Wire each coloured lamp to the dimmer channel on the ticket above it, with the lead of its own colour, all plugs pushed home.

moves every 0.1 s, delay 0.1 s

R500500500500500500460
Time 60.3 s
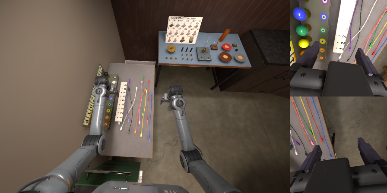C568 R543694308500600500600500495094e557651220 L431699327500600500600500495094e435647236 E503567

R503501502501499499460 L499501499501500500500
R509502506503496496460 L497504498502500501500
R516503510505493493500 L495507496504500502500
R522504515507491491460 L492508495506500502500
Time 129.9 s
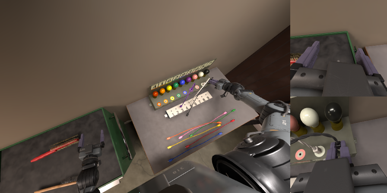C569 R644702368466562571591502542013e635605270 L422661256473540587596518522094e472628125 E475568

R497516494497500498500
R496517493496500498500
R496518491495500499500
R496516491
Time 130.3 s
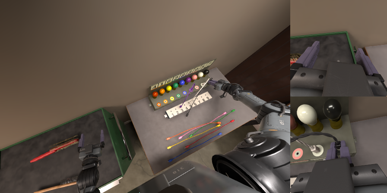C569 R644704367467563570591500542013e634607270 L422662256473540587596518522094e472628125 E475568

R496515492
R497509495497501500500
R499503498499501501500
R499501499500500501500
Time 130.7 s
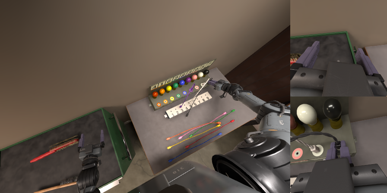C569 R644704367467562571591501542013e634608270 L422662256473540587596518522094e472628125 E475568

hold
hold
R499501499499500501513
hold
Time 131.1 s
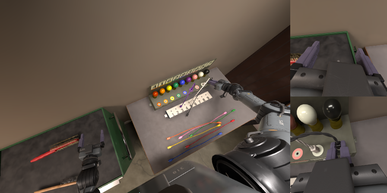C569 R645704368466562571591501542013e634608270 L422661256473540587596518522094e472628125 E475568

hold
R499501500500500500500
hold
hold
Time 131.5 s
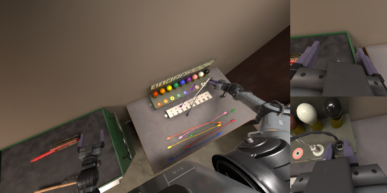C569 R644705367466562570591502542026e634608270 L422661256473540587596518522094e472628125 E475568

hold
R505497490498502499500
R510492479496504497500e521472489
R516487467494507496500e525455491
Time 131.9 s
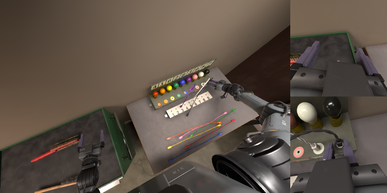C569 R646704364469564570592501540026e635606269 L422661256473540587596518522094e472628125 E475568

R516485459492509497500e522444498
R512483455491509498500
R507483454490509498500
R500483454490510498500
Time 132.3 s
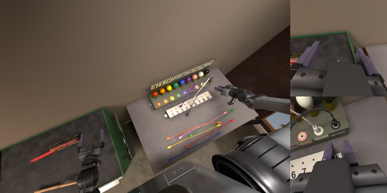C569 R652696346481574564596501527026e644582268 L422661256473540587596518522094e472628125 E475568

R492483454490510498500e484450530
R484486455489511498500
R477489458489511499500
R468493462488510499500
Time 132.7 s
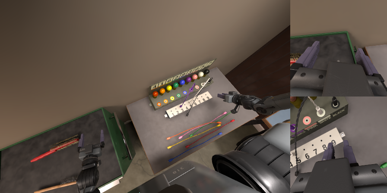C569 R647689326494584554599501510026e638559281 L422661256473540587596518522094e472628125 E475568

R463497466488510499500
R459502471488511500500e490485508
R457505473488511501500e493492506
R455509476488511502500e498500503
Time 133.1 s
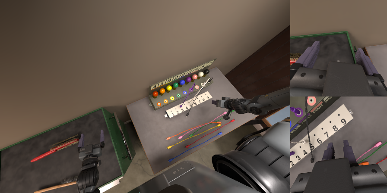C569 R630689311502592538600500493026e632549287 L422661256473540587596518522094e472628125 E475568

R454513479488511502500e504510499
R455517480488511502500e510522494
R456520482488512503500
R462522486488511503500
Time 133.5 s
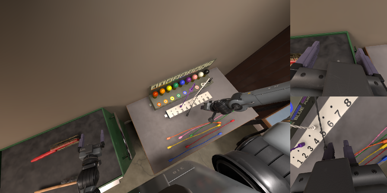C569 R610695301504598521597501476026e634553286 L422662256473540587596518522094e472628125 E475568

R470522490490510503500
R476525491490510503500e519571455
R477532493489511504500
R478535494490510505500
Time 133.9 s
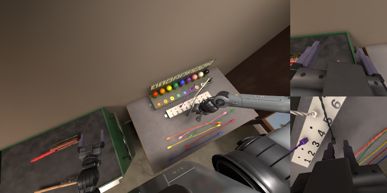C569 R597706297501600504592501460026e644579271 L422662256473540587596518522094e472628125 E475568

R487530495491508504500
R495520498494505502500
R499508500498502501500
hold
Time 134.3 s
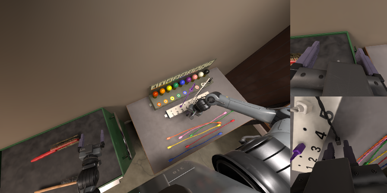C569 R592718296496600493587500450026e640602262 L422662256473540587596518522094e472628125 E475568

hold
hold
R500505500
R500509500500499499500
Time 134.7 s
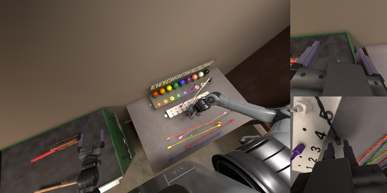C569 R592718296496600493587500450026e640603262 L422662256473540587596518522094e472628125 E475568

R499511500
R499510500
R501509500
R501508500501500500500
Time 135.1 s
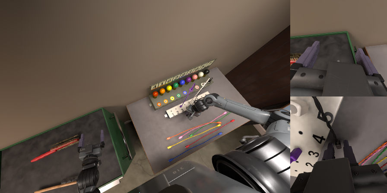C569 R592722295497600493587500451026e638606261 L422662256473540587596518522094e472628125 E475568

R500505501
hold
hold
hold
R500500500500500500474
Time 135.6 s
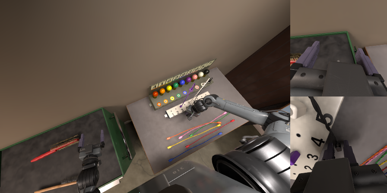C569 R592724296497600494587500451026e638608260 L422662256473540587596518522094e472628125 E475568

hold
hold
hold
hold
hold
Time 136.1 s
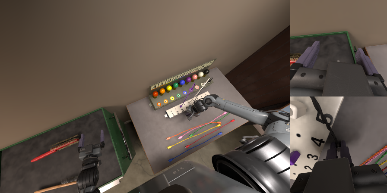C569 R592724296497600494587500451013e638608260 L422662256473540587596518522094e472628125 E475568

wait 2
R501496500503498498500
R501493500506497496500
R503490500510495495500
R504487501513493494500
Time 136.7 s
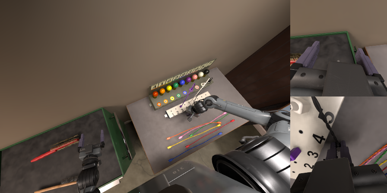C569 R592722296501600501589500454013e639606260 L422662256473540587596518522094e472628125 E475568

R506485501514493493500
R507485502515493494500
R509486504515492495500
R512487505515492495500
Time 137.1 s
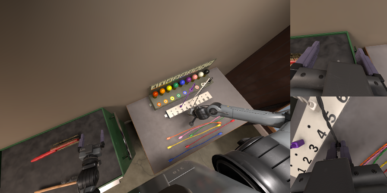C569 R595716296509597523593500464013e643596260 L422662256473540587596518522094e472628125 E475568

R514487506515493495500
R515488508516493496500
R517489510516493496500
R519490512516493496500
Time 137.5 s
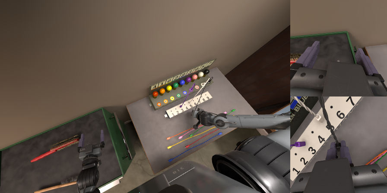C569 R601710299511589545597500476013e646588261 L422662256473540587596518522094e472628125 E475568

R520492515516493497500
R521493518517493497500
R522494522517493497500
R521496526516493498500
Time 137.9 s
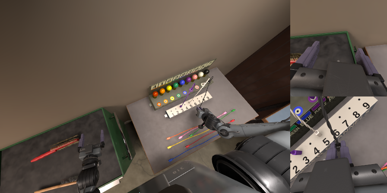C569 R610707306509574566599500487013e646590257 L422662256473540587596518522094e472628125 E475568

R518500533516493499500
R513503537515493499500
R505504536511495500500
R500504532507497500500
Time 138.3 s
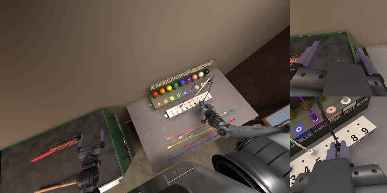C569 R617707321502557582600500497013e645598251 L422662256473540587596518522094e472628125 E475568

R498503524
R497502515501499500500
R499501507
hold
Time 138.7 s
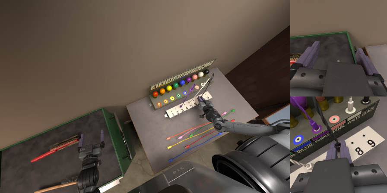C569 R616708330500553585600500500013e643604251 L422662256473540587596518522094e472628125 E475568

R500500500
hold
hold
R500502501505500500500
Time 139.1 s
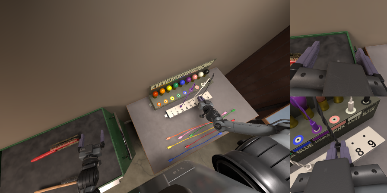C569 R616708331500553585600500500013e642604251 L422662256473540587596518522094e472628125 E475568

R499504501509500500500
R498505499507500500500
R500505500
R501504501500500500500
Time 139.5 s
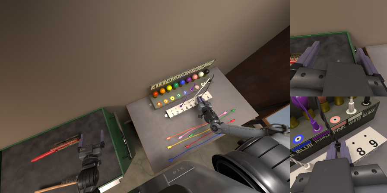C569 R616710331500545589600500500013e640611247 L422662256473540587596518522094e472628125 E475568

R500506499498500500500
R500510497497500499500
R499515495496500499500
R499517495495500500500
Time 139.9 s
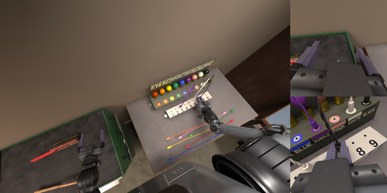C569 R616712330500546589600500500013e639612247 L422662256473540587596518522094e472628125 E475568

R499514495495500500500
R499513494
R499512495
R499507497499500500500
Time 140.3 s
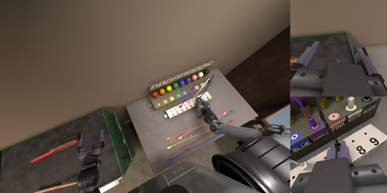C569 R616713330500547588600500500013e638613247 L422662256473540587596518522094e472628125 E475568

R500502500501500500500
R500501500501500500500
hold
hold
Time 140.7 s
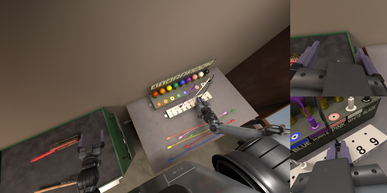C569 R616713331500546589600500500013e638613246 L422662256473540587596518522094e472628125 E475568

R500501501500501500513
hold
hold
hold
hold
